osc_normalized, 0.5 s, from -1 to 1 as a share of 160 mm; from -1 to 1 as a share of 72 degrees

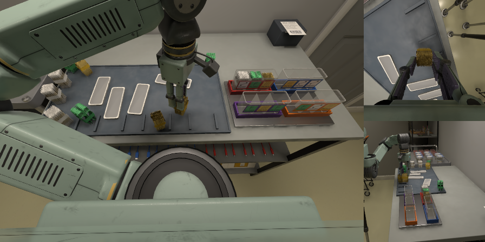R 489 0 111, 0 0 -100, -91 41 0, 38. Base. Head -1 60. Camera 223 -1 433, 50 -1 -87, -2 -100 0

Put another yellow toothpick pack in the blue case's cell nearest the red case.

[0.163, -0.524, 0.344, 0.000, -0.001, -0.201, 0.40, 0.000, 0.000, 0.000, 0.000, 0.000]
